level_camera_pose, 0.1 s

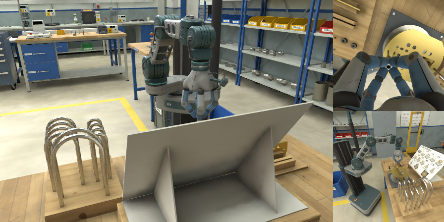R 107 362 864, 0 100 0, -100 0 4, 9, tips 0 -14 154, 14 0 155, 0 14 154, -13 0 155. Base. Camera 561, -1 37 93, 100 2 0
R527591466500600500400500504009t500500500i500500500m500500500r500500500 B500500500

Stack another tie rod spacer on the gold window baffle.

R527597466500600500400500504000t500515491i473501482m500475482r528501481
